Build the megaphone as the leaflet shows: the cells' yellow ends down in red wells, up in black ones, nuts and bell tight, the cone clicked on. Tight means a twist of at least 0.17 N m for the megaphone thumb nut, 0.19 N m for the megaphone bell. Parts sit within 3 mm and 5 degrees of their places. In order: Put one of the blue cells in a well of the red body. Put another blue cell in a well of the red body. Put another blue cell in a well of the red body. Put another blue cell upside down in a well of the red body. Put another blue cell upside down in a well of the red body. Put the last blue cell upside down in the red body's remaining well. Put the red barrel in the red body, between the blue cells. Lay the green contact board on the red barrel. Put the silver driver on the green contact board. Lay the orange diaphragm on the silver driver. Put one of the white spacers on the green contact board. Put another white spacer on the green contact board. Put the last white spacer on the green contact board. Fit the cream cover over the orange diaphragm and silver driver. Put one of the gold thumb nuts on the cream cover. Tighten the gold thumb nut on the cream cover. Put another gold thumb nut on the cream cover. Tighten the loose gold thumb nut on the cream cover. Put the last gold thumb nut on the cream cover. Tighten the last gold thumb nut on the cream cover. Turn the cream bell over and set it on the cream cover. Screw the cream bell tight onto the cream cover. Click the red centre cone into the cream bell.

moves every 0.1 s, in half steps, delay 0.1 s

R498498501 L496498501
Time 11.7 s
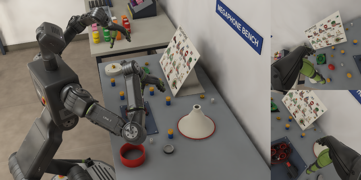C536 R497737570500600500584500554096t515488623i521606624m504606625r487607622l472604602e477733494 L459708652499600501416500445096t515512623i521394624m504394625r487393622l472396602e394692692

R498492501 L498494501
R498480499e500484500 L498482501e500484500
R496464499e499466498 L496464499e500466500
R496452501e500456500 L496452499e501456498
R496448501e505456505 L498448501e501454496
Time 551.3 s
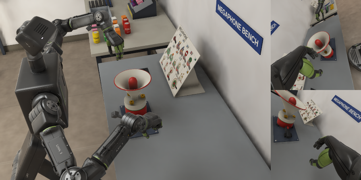C536 R496739504513598518556478580044t515517624i524576625m507577625r490540566l479539559e431712418 L451717633499600498436501577049t516486625i524422625m506421626r490460566l479461559e369688673

hold
hold
hold
hold
hold
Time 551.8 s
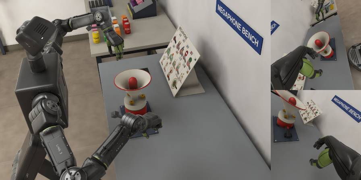C536 R496739504513598518556478580044t515517624i524576625m507577625r490540566l479539559e431712418 L451717633499600497436501577049t516486625i524422625m506421626r490460566l479461559e369688673

done
